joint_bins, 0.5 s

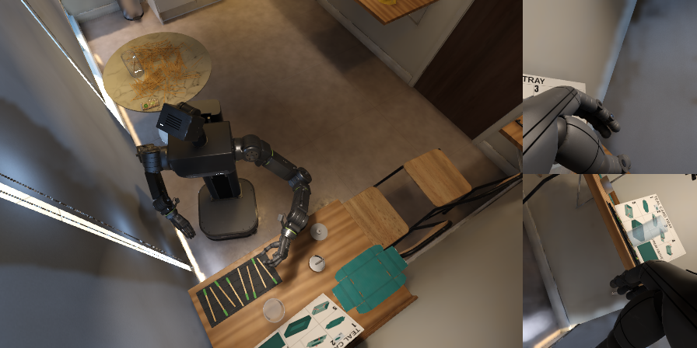R joints -44 24 0 135 -134 35 124, 301 -171 797, 45 4 -89, 56 77 32, 81, tips 13 -10 103, 18 89 104, 3 90 105, -11 90 102, -24 88 86. L joints 19 47 0 116 81 -46 44, 533 211 1122, 23 -89 -38, -95 -13 -28, 26, tips 13 -20 105, 20 -58 106, 5 -60 105, -8 -34 56, -18 -33 50. Torso joints 724. Base. Camera 676 181 2205, -42 5 -91, 13 99 0

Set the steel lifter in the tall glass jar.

128 128 128 128 128 128 128 255 128 128 128 128 128 128 128 128 128 128 128 128 128 128 128 137 156 134 104 151 98 55 75 128 128 128 128 128 128 128 129 128 128 128 128 128 128 128 128 128 128 128
